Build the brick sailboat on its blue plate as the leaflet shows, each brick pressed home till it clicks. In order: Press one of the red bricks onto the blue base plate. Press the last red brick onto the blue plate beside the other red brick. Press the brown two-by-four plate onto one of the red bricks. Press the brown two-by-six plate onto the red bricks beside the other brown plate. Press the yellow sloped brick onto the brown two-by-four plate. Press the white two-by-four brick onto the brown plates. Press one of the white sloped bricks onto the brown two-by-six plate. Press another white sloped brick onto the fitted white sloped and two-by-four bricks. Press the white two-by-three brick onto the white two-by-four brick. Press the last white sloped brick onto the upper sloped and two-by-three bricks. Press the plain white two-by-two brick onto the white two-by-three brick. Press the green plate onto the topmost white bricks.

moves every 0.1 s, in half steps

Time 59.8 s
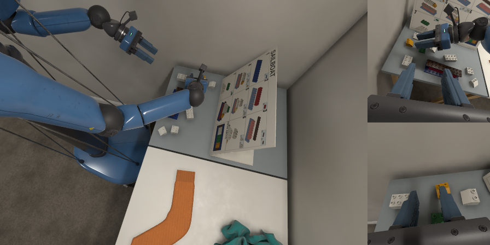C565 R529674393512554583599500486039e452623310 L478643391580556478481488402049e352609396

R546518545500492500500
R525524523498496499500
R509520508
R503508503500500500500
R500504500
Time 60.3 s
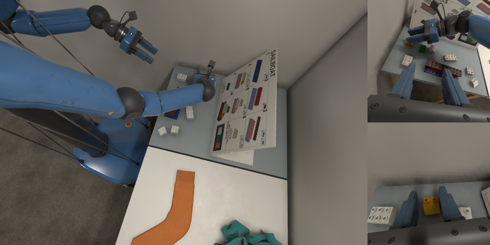C565 R536678400508554584600500490039e466614318 L478643391580556478481488403049e352609396

hold
R498506499
R498516499
R500528500
R500530500
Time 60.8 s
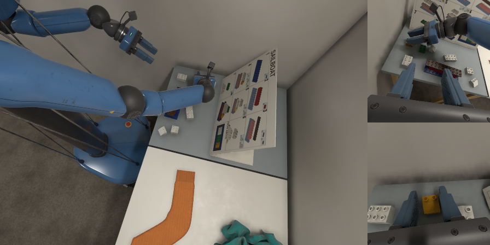C565 R536681400508554584600500490039e468613319 L478643391580556478481488403049e352609396

R500526500
R500518500
R500510500500500500461
R500506500
hold
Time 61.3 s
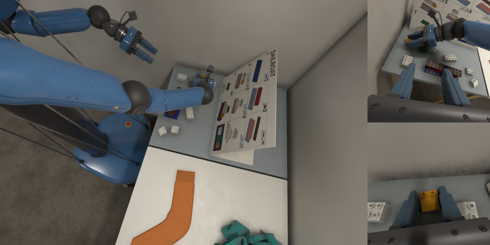C565 R536684400508554584600500490039e471610320 L478643391580556478481488403049e352609396

hold
hold
hold
R500500500
R497484497
R493468492
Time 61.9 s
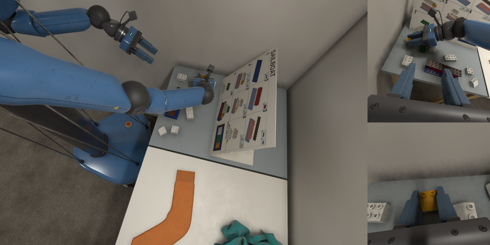C565 R536683400508554584600500490031e469611319 L478643391580556478481488403049e352609396

R482464475500504500500
R468468456500506500500
R454474440500506500500
R442482425500508500500
R433488415502510501500
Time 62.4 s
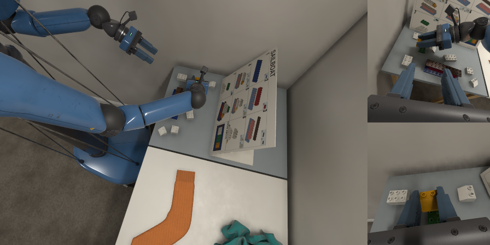C565 R526674387513555582599500485031e447625307 L478643391580556478481488403049e352609396

R429492409503510500500
R429492409501510498500
R430492408500510500500
R434494413500510500500
R439500420502508501500
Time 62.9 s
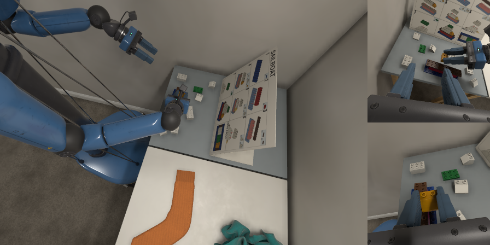C565 R507671362521555581597499475031e418630294 L478643391580556478481488403049e352609396

R449506433502506501500
R465516454500504500500
R480520474500504500500
hold
R497506497
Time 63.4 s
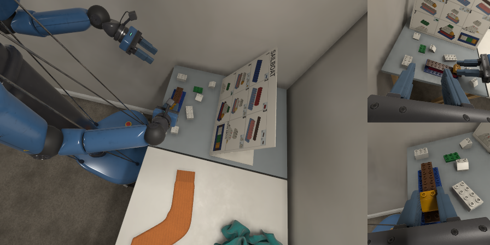C565 R498673351524554580596500471031e406629292 L478643391580556478481488403049e352609396

hold
hold
R500508500
R500512500
R502512501
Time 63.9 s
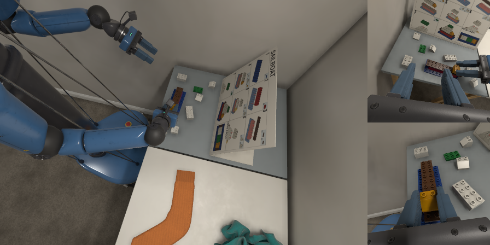C565 R498675351524554580596500471031e406629292 L478643391580556478481488403049e352609396

R502510501
R500510500
R498510499497500500500
R497516500496500502500
R496522499496500502500
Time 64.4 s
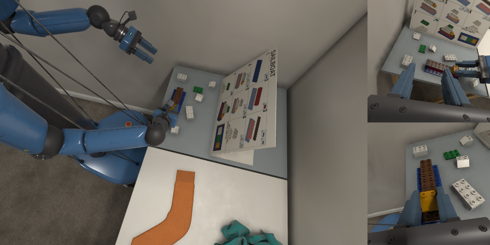C565 R498676351525555580596500471031e407629292 L478643391580556478481488403049e352609396

R496528499496500502500
R496528499495500503500
R496530499
hold
hold
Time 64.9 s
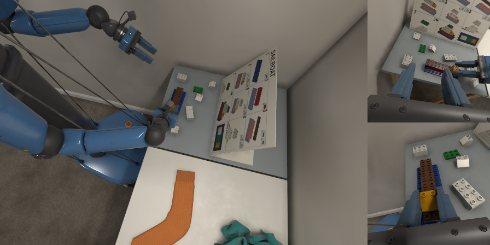C565 R498677351525554580596499471031e407629292 L478643391580555478481488403049e352609396

R497516500496500502500
R498506499499500502510
R500504500500500500500
hold
hold
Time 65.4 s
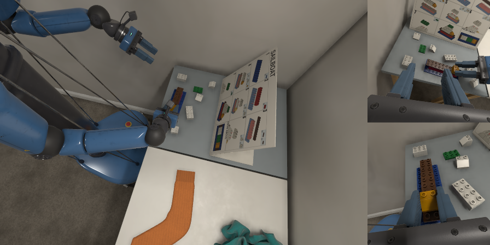C565 R499677351525554580596499471031e406629292 L478643391580556478481488403049e352609396

hold
hold
R500496500500500500509
R503470500500498500500
R511448499500494500500
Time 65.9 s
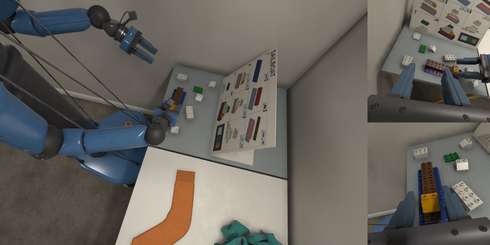C565 R499674351525554580596499471050e406629292 L478643391580556478481488403049e352609396

R544460500500476500500
R575488499499458502500
R585514499499454502500
R575532499500460503500
R544542497499476502500
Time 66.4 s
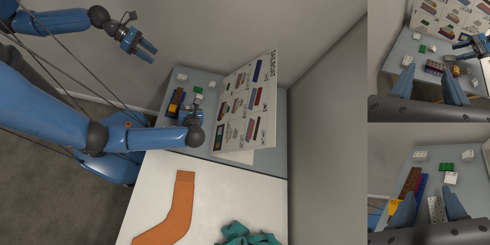C565 R518673351495554584600500506050e438628296 L479643391580556478481488402049e352609396

R515544497
R498530499498498499500
hold
hold
hold
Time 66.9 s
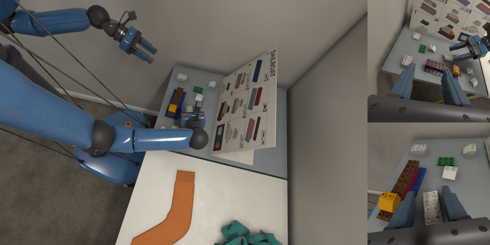C565 R518677351494555583600500508050e444627296 L478643391580556478481488403049e352609396

hold
hold
R499520502
R499536502
R500534500
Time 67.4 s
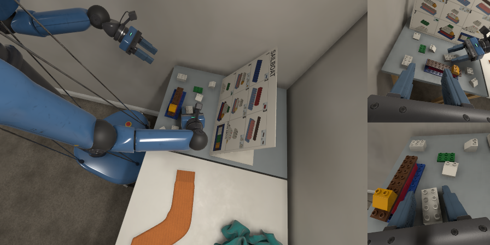C565 R518682351494555583600500508050e445626296 L478643391580556478481488403049e352609396

R503524500500500500460
R500514500500500500460
R498506499500502500460
R498502499500502500460
R500502500500500500467
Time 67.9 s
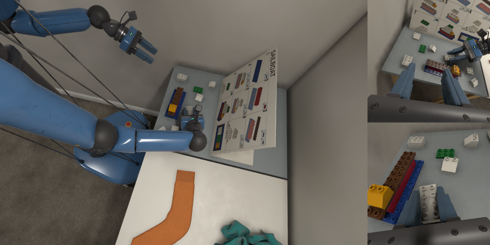C565 R518684351494555584600500507031e446626296 L478643391580556478481488403049e352609396

hold
R499496502
R496470505500502500500
R490444510500508500500
R469432526500522500500
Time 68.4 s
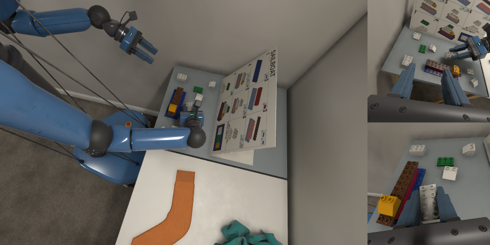C565 R517678352496555583600500504031e441627296 L478643391580556478481488403049e352609396

R448432543500534500500
R439440551503540500500
R440454552503540500500
R458490536503528500500
R480528515503514500500
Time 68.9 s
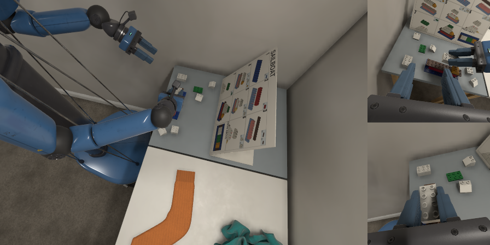C565 R503666364524555580596500472031e414630292 L478643391580556478481488403049e352609396

R495534503
hold
hold
R500502500
R500502500
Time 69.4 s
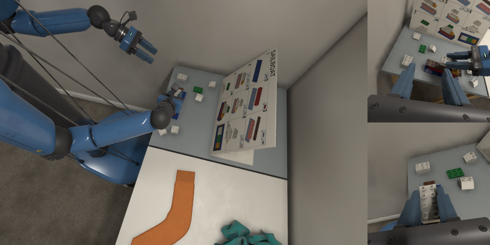C565 R503669364525554580596500471031e413630292 L478643391580556478481488403049e352609396

R500510500
R500522497
R500526497
R500526500
R500520500
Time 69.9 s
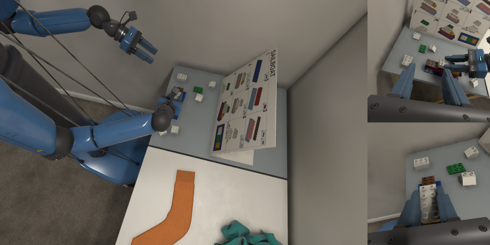C565 R503674364524554580596500471031e413630292 L478643391580556478481488403049e352609396

R500512497
R498510496
R498510499
R500510500
R498510499497500500500
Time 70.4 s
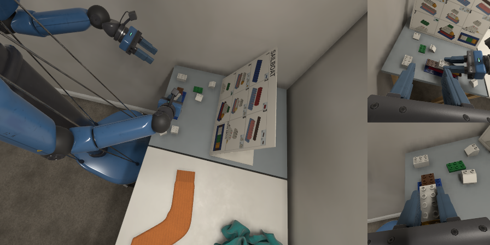C565 R502676364525554580596500471031e413630292 L478643391580556478481488403049e352609396

R498518499496500502500
R497524500496500502500
R496532499
R496536499495500503500
R496534499
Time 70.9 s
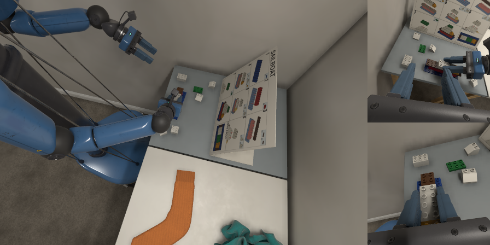C565 R502677364525554580596499471031e414629292 L478643391580555478481488403049e352609396

hold
hold
R497518500496500502500
R500506500500500500510
R500502500
hold
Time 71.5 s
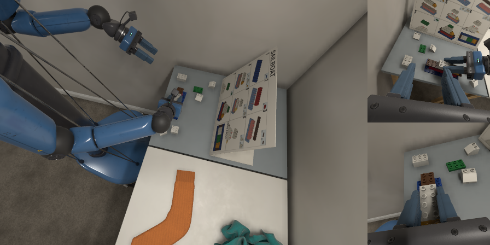C565 R503677364525554580596499471031e413630292 L478643391580556478481488403049e352609396

hold
hold
hold
R500498500500500500509 L501504498500502500500
R503470493498502499500 L503508484502514501500
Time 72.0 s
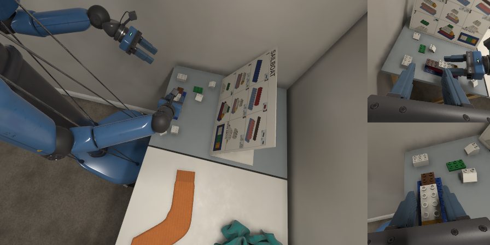C565 R502676364525554580596499471050e413630292 L478643391580556477481488403049e352609396

R506440479500504497500 L504514470502528501500
R516428446498512493500 L505518455503542503500
R526428413494518488500 L506522445503552503500
R533436393494522485500 L506522441503556503500
R536446385493524484500 L506524441504556501500
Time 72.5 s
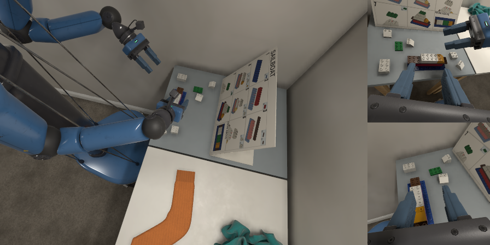C565 R506659349537555575592492461050e405629293 L479647380567558453449490415049e363617393

R537450381491526485500 L505526443504558501500
R537452381491526485500 L502524443504558501500
R537450381490526484500 L504524444504556501500
R537450378489526486500 L504524444504556501500
R537450378487526487500 L504524444504556501500
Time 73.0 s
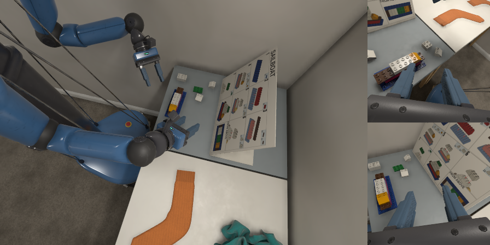C565 R517643313563553557576474440050e404628299 L481653363530561427410493458049e384626400

R537450378487526487500 L503524446506556499500
R537450378487526487500 L504522447504556498500
R537450378486526489500 L503522448504556498500
R535452384486526489500 L503524448504556498500
R531456394488524490500 L505524450504556498500
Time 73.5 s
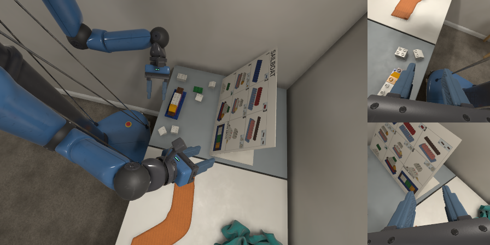C565 R526629280579551533557459429050e415630298 L481660348490564424401495510049e408630402

R524466416491518492500 L503522451503556497500
R516476439493512497500 L503522451503556497500
R508490468494508498500 L503524451504554495500
R503498490 L505524453502554494500
L506522454501556496500
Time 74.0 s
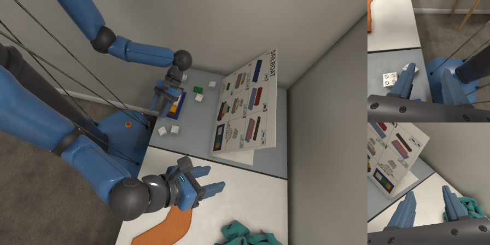C565 R529623266584550522547452426050e421630294 L482666334455567441419498559049e433626394

L506522454501556496500
L507526457501550496500
L505526463501544496500
L504526473501534496500
L503526484500522497500
